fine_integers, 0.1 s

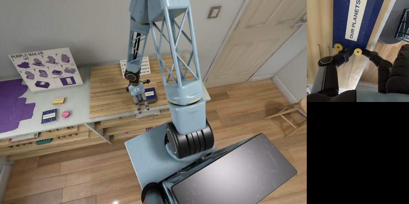R 510 51 93, 0 0 -100, -100 5 0, 28, tips 0 -27 176, 30 122 159, 0 25 178, -30 125 157. Camera -1 174 939, 44 -21 -87, -44 -90 0
50969,5125,9293,21661,-22739,42,2840,0,-2699,17580,3034,12220,15926,0,2471,17843,-3034,12461,15666

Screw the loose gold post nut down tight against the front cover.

50933,5115,9267,25475,-18450,-128,2856,0,-2624,17567,3034,12540,15621,0,2401,17835,-3034,12465,15661
